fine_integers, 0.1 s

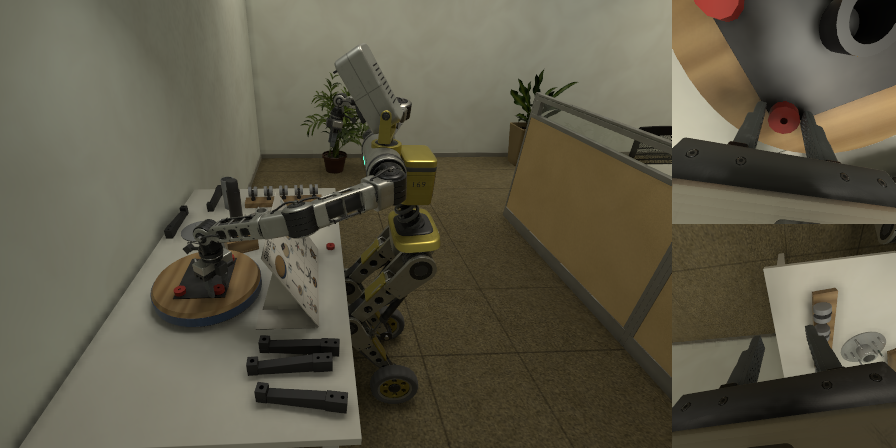R 231 -570 273, 20 0 -98, -16 99 -3, 52. L 578 317 81, 0 0 -100, -56 -83 0, 45. Base. Camera 217 1204 839, -1 -86 -51, -100 0 1
23098,-57006,27277,-2430,29263,-269,5230,57816,31729,8121,-30001,9226,39,4457,0,0,0

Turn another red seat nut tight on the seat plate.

23068,-57010,27288,-2427,29263,-269,5230,57821,31699,8107,-30000,9215,33,3957,-9,-1,0
